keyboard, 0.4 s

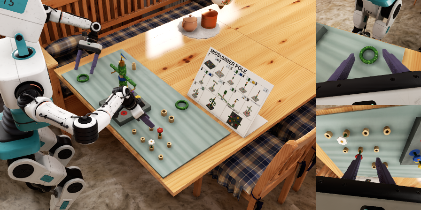R -38 1241 1233, 45 87 21, -42 0 91, 48. L -428 1290 1706, -26 70 -66, -93 0 36, 91. Base. Camera 1351, 0 68 74, 100 0 0

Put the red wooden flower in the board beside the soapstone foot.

R> d31 f7 s20 e1
